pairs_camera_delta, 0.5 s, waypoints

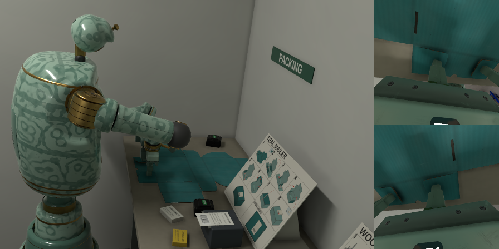R -158 203 1879, -14 87 47, 17 49 -86, 0. L -192 151 2008, -7 97 21, 22 22 -95, 0. Base. Camera 869, 10 -93 -34

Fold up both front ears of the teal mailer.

R: position x=+43 y=-40 z=-15 rotation rx=-3.4 ry=-0.5 rz=-1.0 | L: position x=+40 y=-47 z=+2 rotation rx=+3.3 ry=-0.5 rz=+0.9 | base forward=+0 left=+0 turn_left=+0.0
